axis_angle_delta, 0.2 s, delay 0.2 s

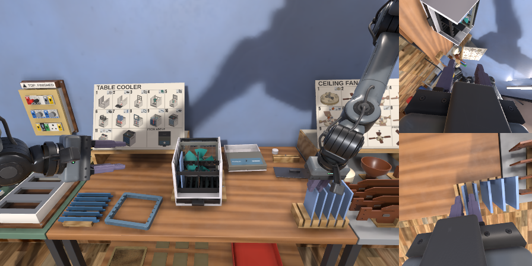R 169 -259 143, 27 -20 -94, -59 -81 0, 15. L 404 246 323, 14 -92 -35, 33 -29 90, 44. Base. Camera -100 330 608, 76 -48 -44, -55 -83 -3

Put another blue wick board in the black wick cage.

right position: 0.2 -0.1 -0.5; rotation: 0.98 -0.20 0.04 0.1; gripper: 0.0
left position: 0.0 0.0 0.0
base: 0.0 0.0 0.0
